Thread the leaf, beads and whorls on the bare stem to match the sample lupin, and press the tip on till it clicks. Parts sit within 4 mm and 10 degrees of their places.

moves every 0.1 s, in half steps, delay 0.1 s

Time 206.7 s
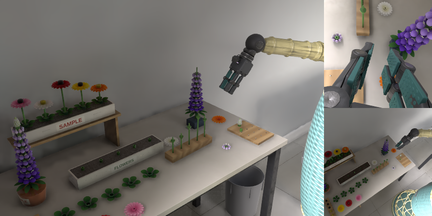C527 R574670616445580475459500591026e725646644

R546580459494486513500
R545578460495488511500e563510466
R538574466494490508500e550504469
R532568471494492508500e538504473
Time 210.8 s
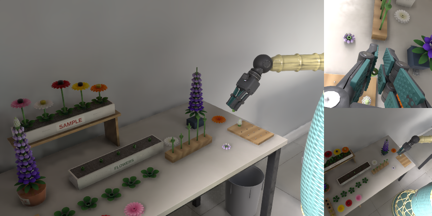C527 R575678611439571465450500587012e727647643

R448408522502506501500
R448406522500504500500
R448406522500504500500
R449406521500506500497
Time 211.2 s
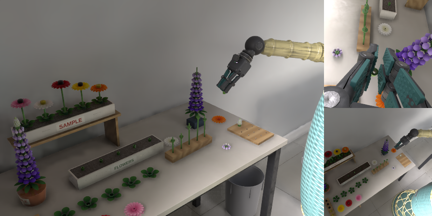C527 R564657616438571467453500588012e714642648

R449408521502506501500e434478522
R445412523502506501500
R439424526
R436434526499504502500
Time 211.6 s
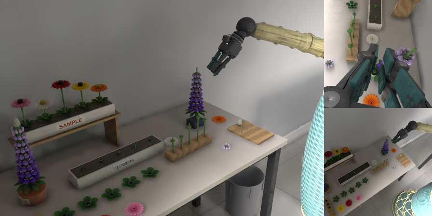C527 R552638621437571470457500590012e699636653

R437460524499506502500
R444482522
R459502518502502501500
R475512512502502501497
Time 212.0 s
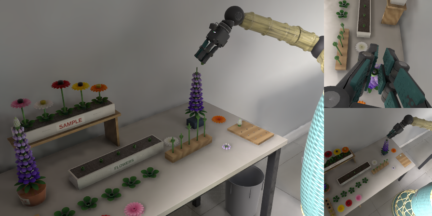C527 R539630626436571471459501591012e687632654

R489512505502502501497
R496508499500500500497
R499504497500500500497
R499500497500500500497
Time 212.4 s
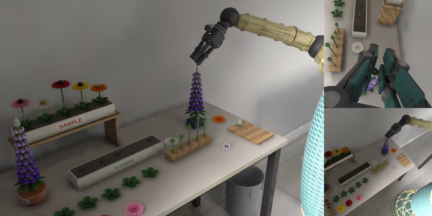C527 R537633628436571471459500591012e686632655

R501498498
hold
hold
R496502499
R494504498
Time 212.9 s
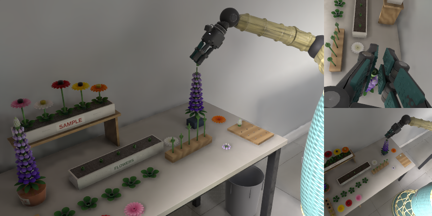C527 R537633628435571471459500591012e686632655

R496506499
R498508499500500500497
R501508498500500500497
R499508497502500501497
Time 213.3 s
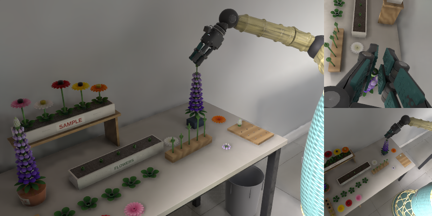C527 R536634628435571471459500591012e686633655

R498506499502500501497
R500502500500500500500
R500498500500500500497
R499498497500500500497
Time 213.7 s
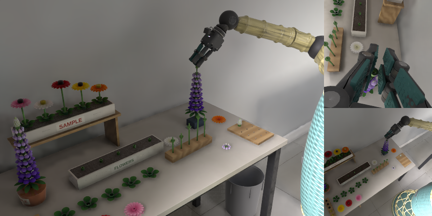C527 R536635628435571471459500591012e686633655

hold
R499500497500500500497
hold
R500504500
R500510500
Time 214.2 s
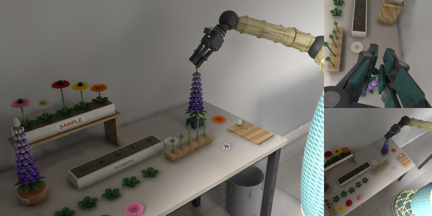C527 R536636628435571471459500591012e687633655

R501516498
R499520497
R499520497
R498518499
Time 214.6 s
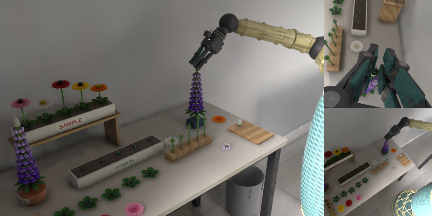C527 R536640628435571471459500591012e688634655

R500512500
R501506498500500500510
R499502497
hold
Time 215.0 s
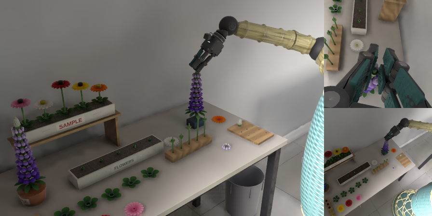C527 R536642628435570471459500591012e688635655

hold
hold
hold
hold
hold
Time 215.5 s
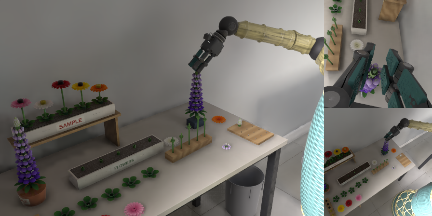C527 R536642628435571471459500591022e688635655

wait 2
R506494502
R514488505
R530480509
R542474510
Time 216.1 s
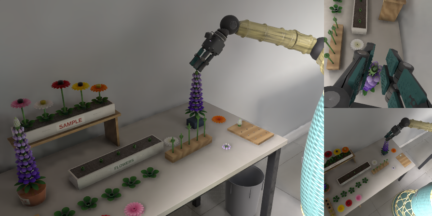C527 R539640629435570471459500591022e691635654

R550484498500496500500
R547502481500494500527
R540528457500492500500
R530552436501488498500
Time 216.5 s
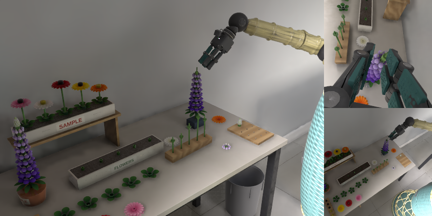C527 R549640625436570469456500590038e700637652

R524566424499486497500
R523572421498488499500
R525574422500488500500
R524576424500486500500
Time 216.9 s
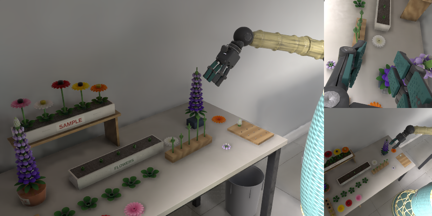C527 R555656609439571464448499585049e705640651

R520580426498486499500
R520580429498488499500
R521582432500488500500
R521584432500488500500
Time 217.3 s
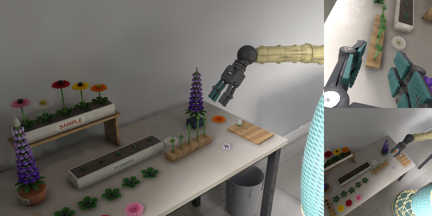C527 R559673593443571458440500580049e707643651

R521584432500488500500e496520502
R519584433500488500500e489520505
R518582439500490500500e487516505
R515574450500490500500e489512502
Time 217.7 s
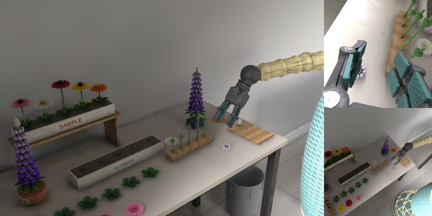C527 R563692579447571453434500575049e705647651

R512564465e489514502
R506550480500496500500
R502532490
R501518496
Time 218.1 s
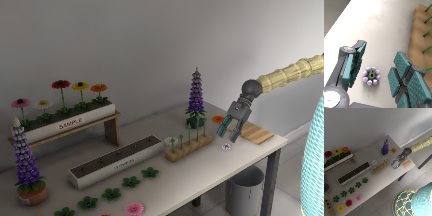C527 R565703574448570451431500572049e703649652

hold
R500502500
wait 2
R499502502
R499506502500502500500
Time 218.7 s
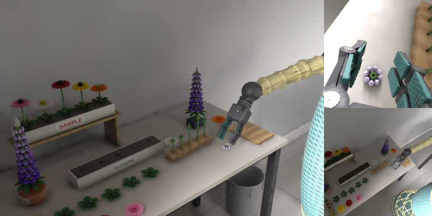C527 R565704574449571451431500572049e703649652

R497512501
R497516501
R499520502500502500500
R500522500
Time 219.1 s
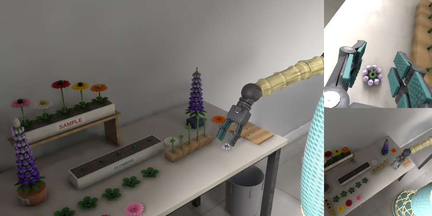C527 R565707574448570452432500573049e702650652

R500520500
R498514499
R500508500
R500506500
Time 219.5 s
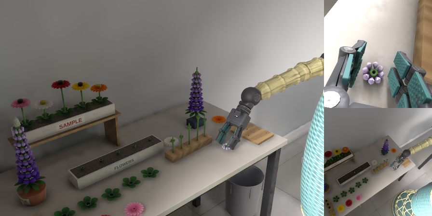C527 R565711574448570452432500573049e702650652

hold
hold
R501500498501500498487
hold
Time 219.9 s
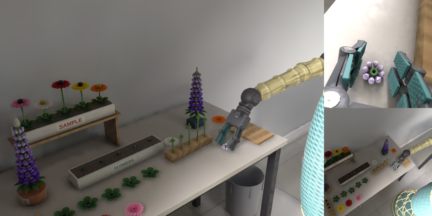C527 R565712575448570452432500574049e702650652

hold
R498500499
hold
hold
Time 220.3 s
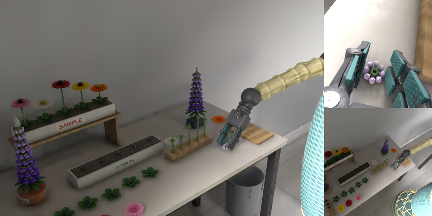C527 R565712574448571452432500574037e702650652

hold
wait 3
R500492500
R500482500
R496462502
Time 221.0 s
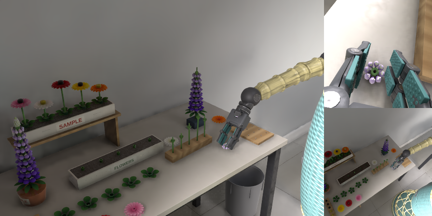C527 R565710575448571452432500574037e702650652

R493444507500502500500
R491426513
R488410521
R485404529500502500500
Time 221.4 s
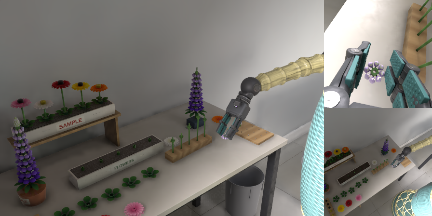C527 R563695578448571453433500574037e703647652

R482404534
R477408540499504502500
R473412547
R470416554500504500500e482490505
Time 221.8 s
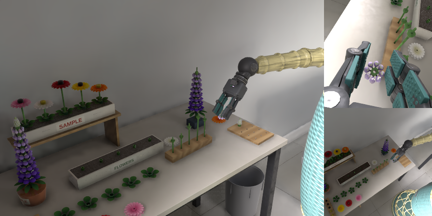C527 R559674587446571454435500576037e703643652

R467418558
R467420558500504500500
R467418558
R467418558500504500500
